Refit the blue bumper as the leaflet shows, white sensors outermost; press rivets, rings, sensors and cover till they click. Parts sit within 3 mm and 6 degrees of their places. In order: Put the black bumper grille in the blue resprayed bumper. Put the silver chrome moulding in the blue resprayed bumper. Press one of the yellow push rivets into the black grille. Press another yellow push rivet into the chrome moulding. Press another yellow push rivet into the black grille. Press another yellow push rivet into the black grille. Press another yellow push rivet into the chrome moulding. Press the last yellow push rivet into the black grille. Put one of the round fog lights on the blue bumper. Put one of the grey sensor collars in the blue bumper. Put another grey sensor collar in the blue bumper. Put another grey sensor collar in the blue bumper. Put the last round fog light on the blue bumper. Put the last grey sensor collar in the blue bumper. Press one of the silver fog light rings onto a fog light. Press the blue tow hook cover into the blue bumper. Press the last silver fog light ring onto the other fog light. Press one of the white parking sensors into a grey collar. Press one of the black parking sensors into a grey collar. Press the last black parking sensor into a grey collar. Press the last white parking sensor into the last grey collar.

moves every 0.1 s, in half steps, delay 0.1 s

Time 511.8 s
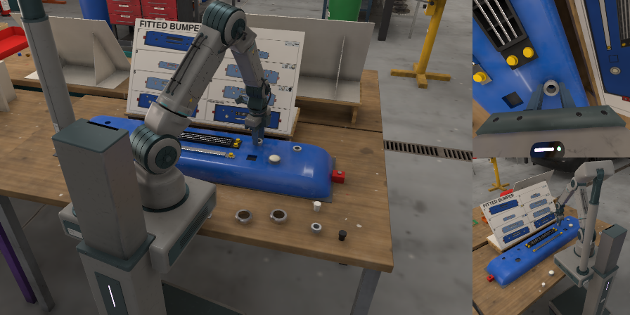C535 R523699571505600508557491582031e493573519

R502510501489500507500
R502510501493500505500
R500510500
R502508501
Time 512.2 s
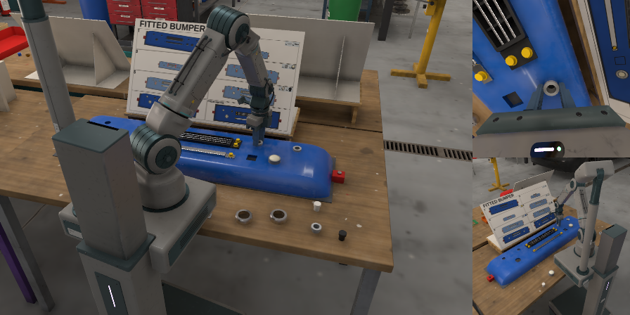C535 R523701572499600500557501582031e496576522

hold
hold
R500500500
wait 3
R500500500500500500515
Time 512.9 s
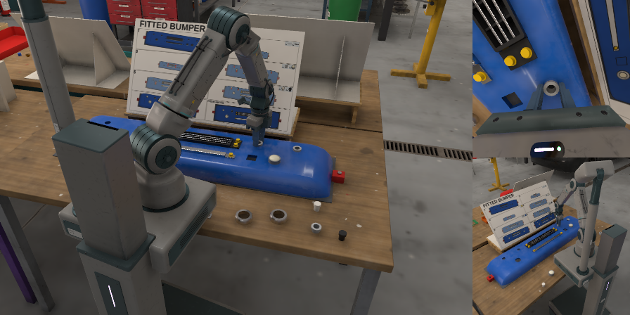C535 R523702572500600500557500582031e496577522

hold
hold
hold
R500496500
R500486500
